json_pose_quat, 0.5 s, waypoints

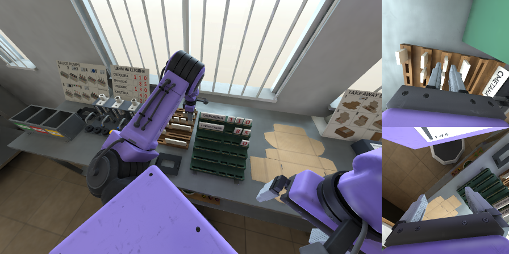R 258 -75 381, 0 0 -100, 0 100 0, 94. L 525 447 83, 0 0 -100, -86 -51 0, 22. Base. Head 43 51. Camera 105 52 693, 46 43 -78, 68 -73 0
{"right": {"position": [0.258, -0.075, 0.381], "rotation": [0.001, 0.000, -1.000, 0.000], "gripper": 0.094}, "left": {"position": [0.525, 0.447, 0.083], "rotation": [0.002, 0.869, -0.495, -0.002], "gripper": 0.022}, "base": [0.000, 0.000, 0.000], "head": [0.753, 0.892]}

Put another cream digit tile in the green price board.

{"left": {"position": [0.524, 0.447, 0.050]}}
